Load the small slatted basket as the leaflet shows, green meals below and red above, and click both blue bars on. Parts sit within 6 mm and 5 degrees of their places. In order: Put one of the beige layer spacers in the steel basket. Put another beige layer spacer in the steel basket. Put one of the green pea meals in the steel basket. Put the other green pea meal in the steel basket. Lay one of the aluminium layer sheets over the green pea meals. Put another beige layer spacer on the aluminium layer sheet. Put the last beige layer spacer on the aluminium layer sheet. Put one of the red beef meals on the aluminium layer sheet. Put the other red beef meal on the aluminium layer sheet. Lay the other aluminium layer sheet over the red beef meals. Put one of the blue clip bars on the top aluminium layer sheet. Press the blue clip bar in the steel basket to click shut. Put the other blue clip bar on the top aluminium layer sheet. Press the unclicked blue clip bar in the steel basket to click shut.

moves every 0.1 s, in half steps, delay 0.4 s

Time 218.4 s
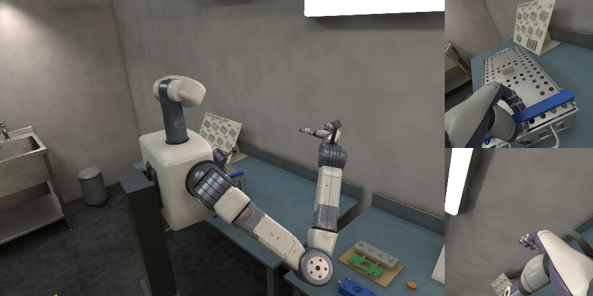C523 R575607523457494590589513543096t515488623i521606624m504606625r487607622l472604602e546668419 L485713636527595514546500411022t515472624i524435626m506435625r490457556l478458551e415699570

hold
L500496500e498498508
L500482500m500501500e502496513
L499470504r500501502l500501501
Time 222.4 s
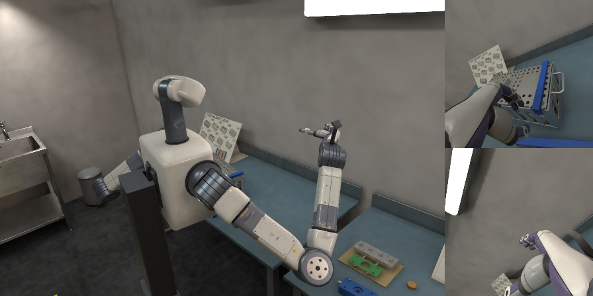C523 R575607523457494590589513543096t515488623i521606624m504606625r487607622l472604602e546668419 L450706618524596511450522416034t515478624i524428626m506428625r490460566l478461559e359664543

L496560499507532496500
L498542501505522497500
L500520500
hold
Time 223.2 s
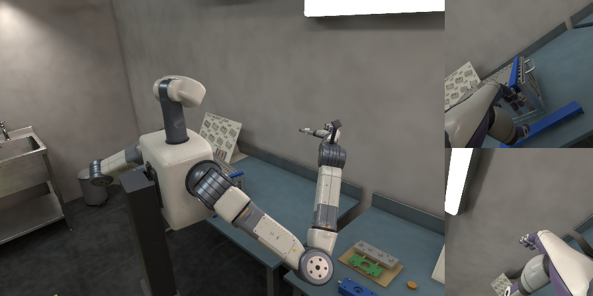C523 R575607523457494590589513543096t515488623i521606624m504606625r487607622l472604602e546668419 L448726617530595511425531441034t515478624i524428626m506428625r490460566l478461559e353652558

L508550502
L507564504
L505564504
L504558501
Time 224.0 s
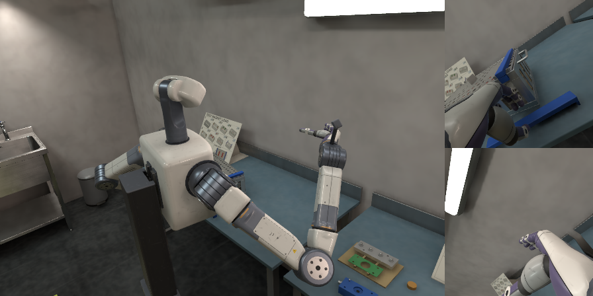C523 R575607523457494590589513543096t515488623i521606624m504606625r487607622l472604602e546668419 L450739618530595511425531441034t515478624i524428626m506428625r490460566l478461559e358660561

Lt500495500i500506500m500504500
hold
Li500506500m500504500
Lt500496500i500506500m500505500
Lt500496500i500506500
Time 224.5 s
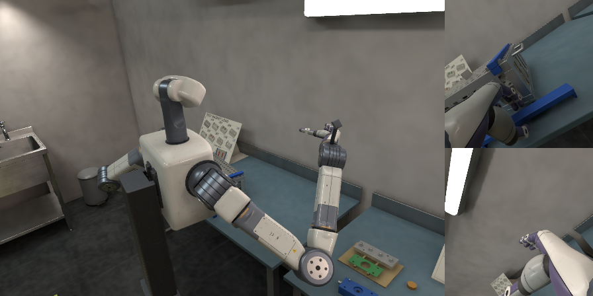C523 R575607523457494590589513543096t515488623i521606624m504606625r487607622l472604602e546668419 L450743618530595511425531441034t515478624i524428626m506428625r490460566l478461559e359661562

Lt500496500i500501500m500505500
Lt500501500m500505500
L498502499t500497499i499505499m500501500
Lt500492498i499508498m500502499r500500499l501499499
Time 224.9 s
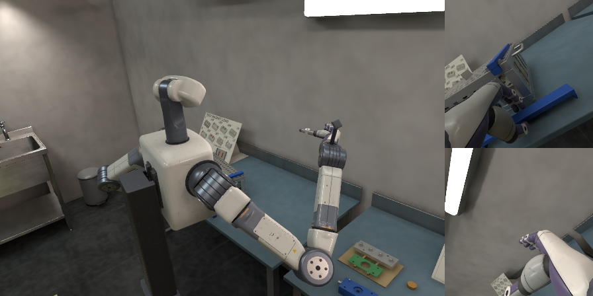C523 R575607523457494590589513543096t515488623i521606624m504606625r487607622l472604602e546668419 L450743618530595511425531441023t515473624i524435626m506433625r490460566l478461559e359661561

Lt501485496i499509498m500504498r500500497l501500497
Lt501484495i499509497m500506497
Li499510497r500500497l501500497
Lt501485496r500500497l501500498
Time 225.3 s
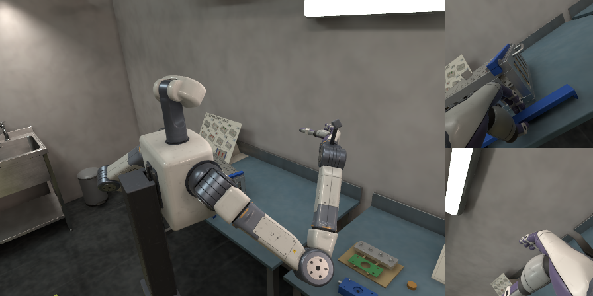C523 R575607523457494590589513543096t515488623i521606624m504606625r487607622l472604602e546668419 L450743618530595511425531441020t515472625i524437626m506437626r490460566l478461559e359661561

Ll501499498
Lr500500497l500500498
hold
L502480499500496500500t501486496i498509497r500500497l500500498
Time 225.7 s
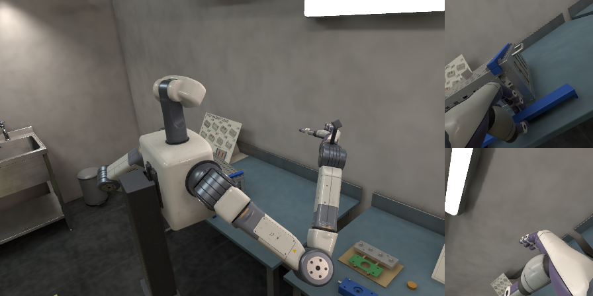C523 R575607523457494590589513543096t515488623i521606624m504606625r487607622l472604602e546668419 L450743618530595511425530441018t515471624i525437626m507437625r490460562l480461555e359661561

L502444499500490500500t501487497m499504499
L502408499502480501500t502488497i498507498r500499498
L502388499502472501500l500499499
L500380500502466501500
L498378506502464501500t502488497r499499499
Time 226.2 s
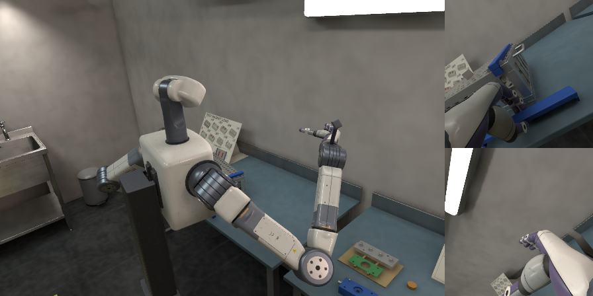C523 R575607523457494590589513543096t515488623i521606624m504606625r487607622l472604602e546668419 L450739618530595511427530439018t515471624i524438626m507437625r491460558l479460553e358662557

L494382519499464502500l500499499
L489388536499464502500
L482404559499466502500m500503499r500499499
R499500502 L475426582501464502500
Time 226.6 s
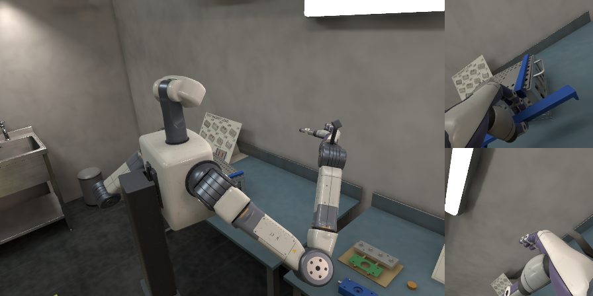C523 R575607523457494590589513543096t515488623i521606624m504606625r487607622l472604602e546668419 L450715618526595518442531425018t515471625i524438626m506437625r490459557l479460552e365669534

L471452602501464502500
L470474612502464501500
L476488620500466500500
L484496621499466502500i499506498r500499500
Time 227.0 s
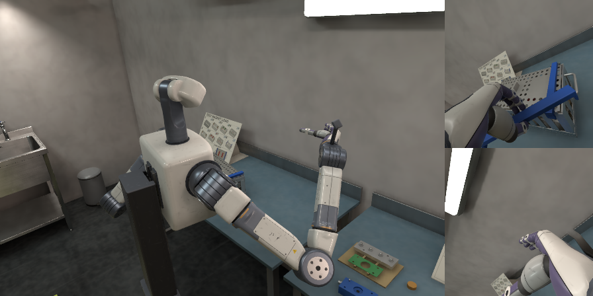C523 R575607523457494590589513543096t515488623i521606624m504606625r487607622l472604602e546668419 L446696629520595524461530413018t515471625i524438626m506437625r490458556l478459551e372679538

L493498624501464502500
L504502625501464502500
L512502623501464502500
L519504623501464504500e575500611
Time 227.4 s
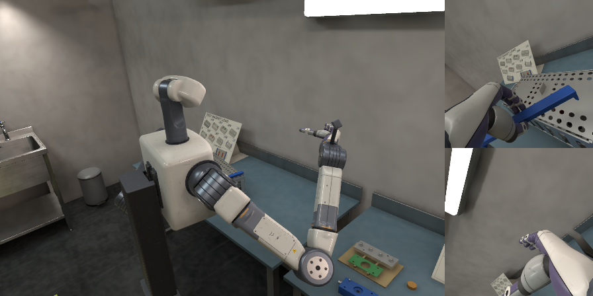C523 R575607523457494590589513543096t515488623i521606624m504606625r487607622l472604602e546668419 L441693651513595527483529406018t515471625i524438626m506437625r490458556l478459551e381687557

L523504622501466504500
L525504623501466502500
L526506621501466502500
L528510620501464502500
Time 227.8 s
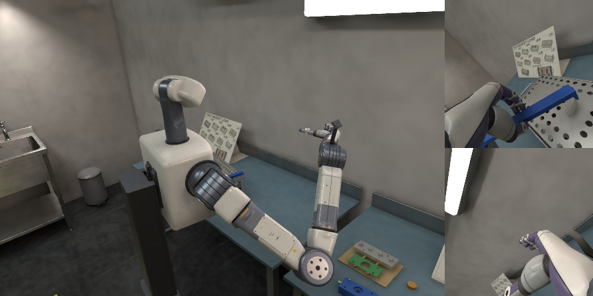C523 R575607523457494590589513543096t515488623i521606624m504606625r487607622l472604602e546668419 L441693673506595529504529404018t515471625i524438626m506437625r490457556l478459551e392690572

L524522606501468502500
L518538579501472502500
L511540547501480502500
L506524521
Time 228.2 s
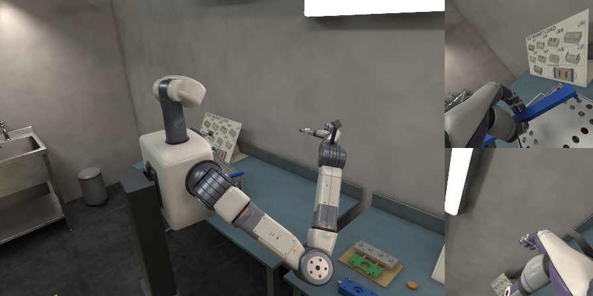C523 R575607523457494590589513543096t515488623i521606624m504606625r487607622l472604602e546668419 L446695700497596529529529409018t515471625i524438626m506437625r490457556l478459551e413686597

hold
hold
hold
L499520502498500499500e496500501
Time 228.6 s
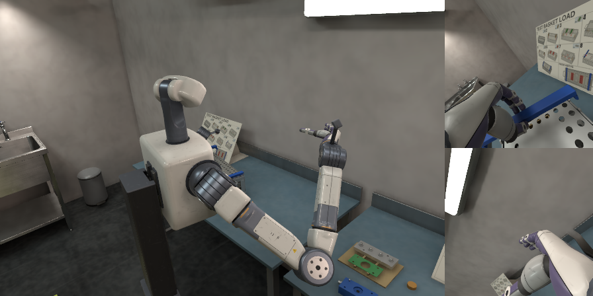C523 R576607523457494590589513543096t515488623i521606624m504606625r487607622l472604602e546668419 L448701711492596528542529414018t515471625i524438626m506437625r490457556l478459551e424682604

L499538502499498498500e497502497
L499544502
L500538500
L495528496
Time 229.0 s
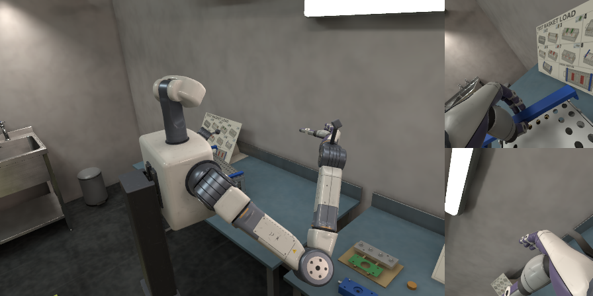C523 R575607523457494590589513543096t515488623i521606624m504606625r487607622l472604602e546668419 L448702711492596528542529414018t515471625i524438626m506437625r490457556l478459551e424682604

L494516494
L493512496501500496500
L494512498502500492500
L496512499504500493500
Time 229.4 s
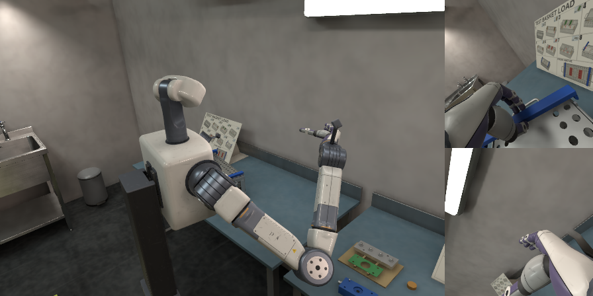C523 R575607523457494590589513543096t515488623i521606624m504606625r487607622l472604602e546668419 L448710711492596528543528414018t515471625i524438626m506437625r490457556l478459551e423683603

L500510500504500495500
hold
Lt503489497
hold
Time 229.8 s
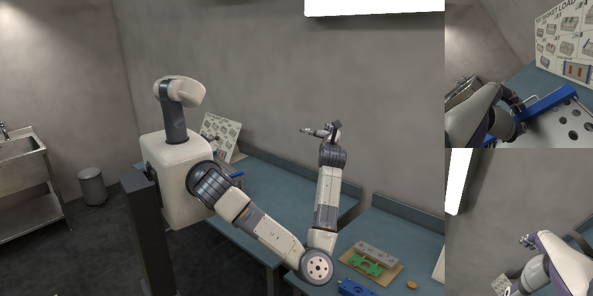C523 R576607523457494590589513543096t515488623i521606624m504606625r487607622l472604602e546668419 L447712710496596529544528415018t515471625i524438626m506437625r490457556l478459551e422685601

L500502500
hold
Lt501494499i500503499m500502499
Lt499500500i500501500m500501500
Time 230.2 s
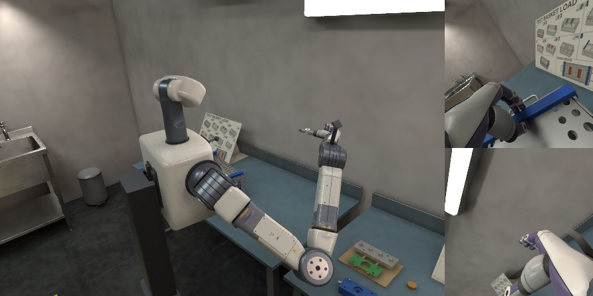C523 R575607523457494590589513543096t515488623i521606624m504606625r487607622l472604602e546668419 L447713710497595530544528415018t515471624i524438626m506437625r490457556l478459551e422685601

Lt500502500i500498500m500498500
Lt500505500i500496500m500496500
Lt500506500i500493500m500494500r500501502l500501501
Lt500506500r500502504l500502505
Lt499506500i500497500r500501503
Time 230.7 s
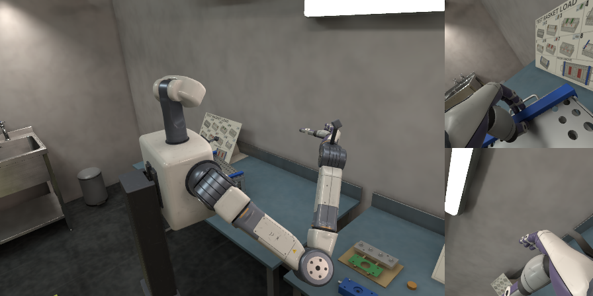C523 R575607523457494590589513543096t515488623i521606624m504606625r487607622l472604602e546668419 L447713710497595530544528415020t515471625i524437626m506437625r490457556l478459551e422685601

Lr500501506
L500494500t499505501
L500478500t499505501i500501500r500501505l501500502
L495470511r500500502
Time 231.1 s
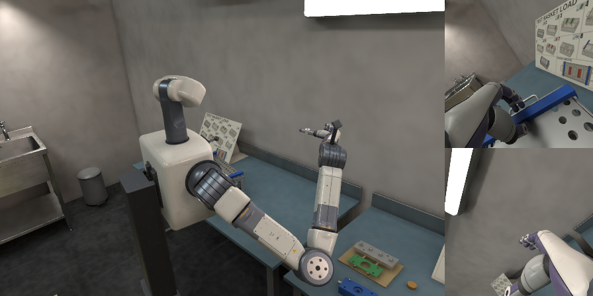C523 R575607523457494590589513543096t515488623i521606624m504606625r487607622l472604602e546668419 L447713710497595530544528415029t516474624i524430626m506431625r490459559l478460554e422685601

L487470528t500498500r500500502
L486486531t500497500l500500502
L492504520
L498520508t500498500l500500502
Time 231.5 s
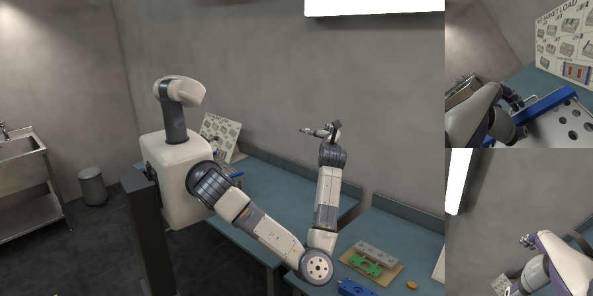C523 R576607523457494590589513543096t515488623i521606624m504606625r487607622l472604602e546668419 L447711710497595530544528415033t515479625i524430626m506430625r490459564l478461556e422685601

L500526500
L500536500
L499546502
L498550506
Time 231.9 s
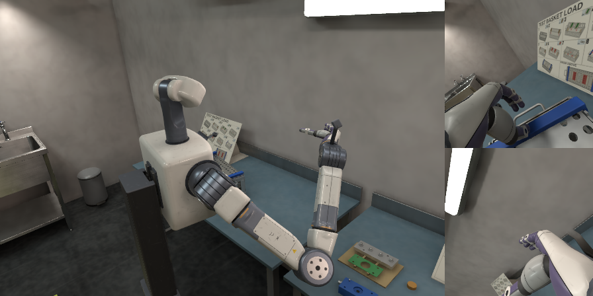C523 R575607523457494590589513543096t515488623i521606624m504606625r487607622l472604602e546668419 L445708715497595530544528415031t515477625i524431626m506430625r490459566l479461559e423682604

Lt500504501
hold
Lt500507502
L495546511t500508503
